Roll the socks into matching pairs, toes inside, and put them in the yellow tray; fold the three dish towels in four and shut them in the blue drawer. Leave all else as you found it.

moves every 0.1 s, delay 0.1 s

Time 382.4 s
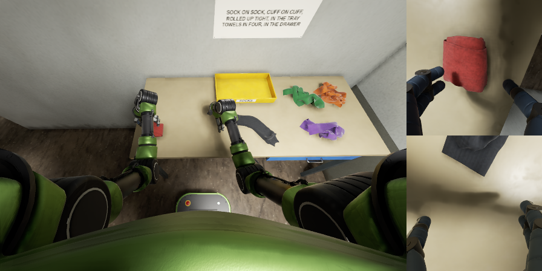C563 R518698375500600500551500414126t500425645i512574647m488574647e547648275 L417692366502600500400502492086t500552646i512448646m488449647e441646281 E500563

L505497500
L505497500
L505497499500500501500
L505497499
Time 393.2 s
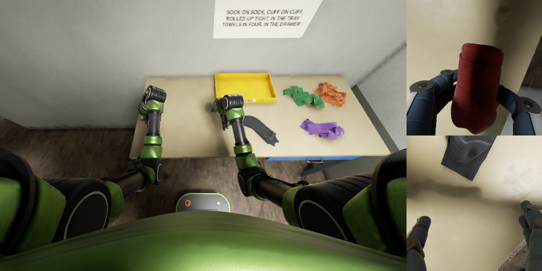C563 R524685371500600500551501414126t500425645i512574647m488574646e549649273 L426684365497600500400497492023t500521646i512481647m488481647e444646281 E500563

R528485480500497500500 L508479506
R531486478500497499500 L509480507504500499500
R534487475499497499500 L510481508
R537488474499496500500 L511483510504500500500
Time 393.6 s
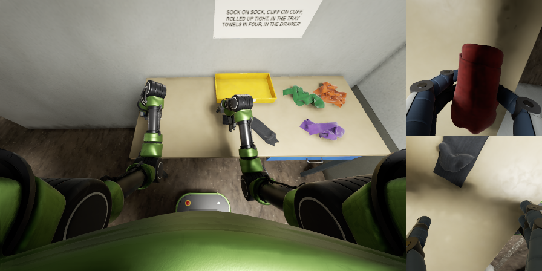C563 R532680365500600501553501415126t500425645i512574647m488574646e552651268 L428677367498600502400498492023t500521646i512481647m488481647e445645283 E500563

R541489471499496500500 L511484511
R544490469500496500500 L512486513504500499500
R547492467 L512487514504500499500
R549493465500497500500 L513489515504500499500
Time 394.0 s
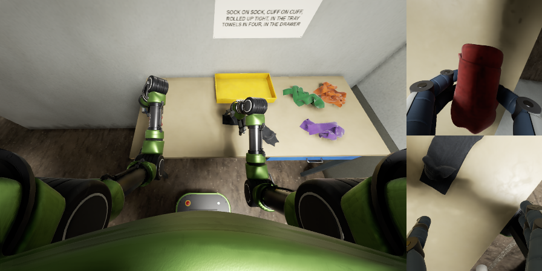C563 R546676356500600500557500418126t500425645i512574647m488574646e555653260 L432672371498600507400499492023t500521646i512481647m488481647e446643287 E500563

R549494465500497499500 L513491515503500499500
R547496466499497499500 L513494514503500499500
R541497470499497499500 L511495513503500500500
R534498476 L509497510
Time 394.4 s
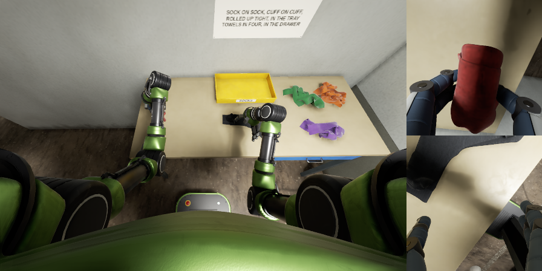C564 R564677346500600501559500419126t500425645i512574647m488574646e560656254 L440672376499600510400500492023t500521646i512481647m488481647e452644290 E500563

R522499483 L505498507502500500500
hold
L501499501
R501499498500500500500
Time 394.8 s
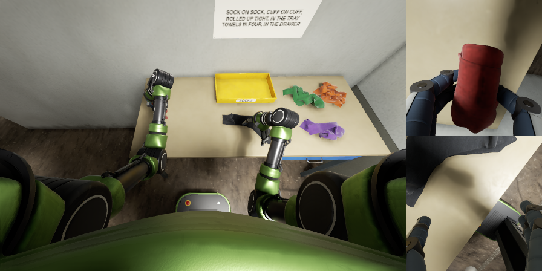C564 R572677340500600500560500420126t500425645i512574647m488574646e560656250 L442672379499599512400500492023t500521646i512481647m488481647e452643292 E500563

hold
hold
hold
B501497500
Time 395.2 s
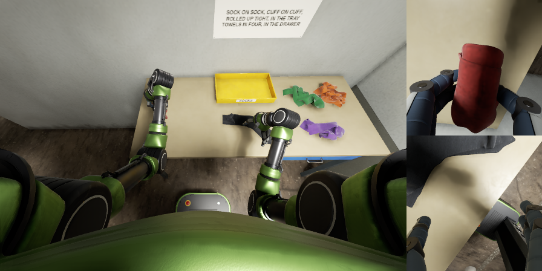C564 R573677340500600500560500420126t500425645i512574647m488574646e560656250 L442672379499599512400500492023t500521646i512481647m488481647e452643292 E500563

B504491500
B508482500
B511473501
B515465501
